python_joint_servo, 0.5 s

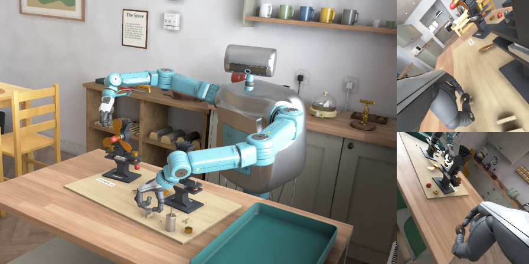R joints 125 70 -114 75 125 -61 -49, 570 -440 131, 0 0 -100, 71 71 0, 12, tips 17 28 107, 18 65 108, 6 44 68. L joints 97 32 -93 53 115 -53 -44, 686 207 28, 0 0 -100, -57 82 0, 11, tips 18 -27 107, 18 -64 108, 6 -44 66. Torso joints 198. Base. Camera 1312 1338 707, -55 -78 -29, -83 56 7
right.servo_j([2.181, 1.215, -1.997, 1.314, 2.178, -1.068, -0.846])
right.gripper.move(0.012)
right.move_thumb(0.017, 0.028, 0.107)
right.move_index(0.018, 0.065, 0.108)
right.move_middle(0.006, 0.044, 0.068)
left.servo_j([1.688, 0.553, -1.619, 0.918, 2.002, -0.917, -0.772])
left.gripper.move(0.011)
left.move_thumb(0.018, -0.027, 0.107)
left.move_index(0.018, -0.064, 0.108)
left.move_middle(0.006, -0.044, 0.066)
torso.move(0.198)
base.move(0.000, 0.000, 0.000)

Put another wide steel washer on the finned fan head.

right.gripper.move(0.009)
right.move_thumb(0.017, 0.029, 0.106)
right.move_index(0.018, 0.062, 0.107)
left.servo_j([1.718, 0.563, -1.611, 0.939, 1.992, -0.945, -0.744])
left.gripper.move(0.000)
left.move_thumb(0.017, -0.030, 0.105)
left.move_index(0.019, -0.059, 0.106)
left.move_middle(0.006, -0.045, 0.064)
